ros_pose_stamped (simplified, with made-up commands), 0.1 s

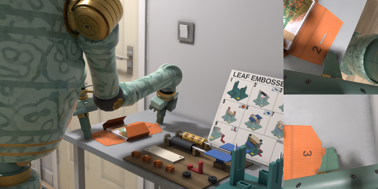R 596 -196 17, 30 28 -91, 94 -24 24, 0. L 346 -38 15, -12 -33 -94, -98 17 7, 0. Camera -857 -823 558, 87 42 -27, 44 -90 1
right_pose: {position: {x: 0.5961, y: -0.1962, z: 0.0170}, orientation: {x: -0.758, y: -0.617, z: -0.212, w: 0.014}}
right_gripper: {position: 0.0000}
left_pose: {position: {x: 0.3462, y: -0.0384, z: 0.0155}, orientation: {x: 0.638, y: -0.749, z: 0.086, w: 0.156}}
left_gripper: {position: 0.0000}

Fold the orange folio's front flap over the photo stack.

right_pose: {position: {x: 0.5910, y: -0.1930, z: 0.0164}, orientation: {x: -0.757, y: -0.617, z: -0.212, w: 0.014}}
left_pose: {position: {x: 0.3511, y: -0.0414, z: 0.0159}, orientation: {x: 0.638, y: -0.749, z: 0.087, w: 0.156}}
left_gripper: {position: 0.0002}
